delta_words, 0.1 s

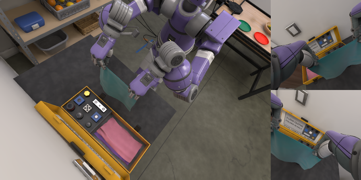R -25 533 349, 5 99 -10, -65 -4 -76, 0, tips 15 44 123, 22 51 126, 2 46 125, -13 47 122. L 100 534 240, -10 99 4, 65 3 76, 0, tips 13 -45 124, 22 -50 126, 3 -51 127, -13 -47 122. Base. Camera 1663, 19 89 41, 98 -21 0

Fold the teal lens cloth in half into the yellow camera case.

R right 0t504529485i497479490m503491495r500500500 L right 1t506469484i496520490m502514492r500500500 B515532500
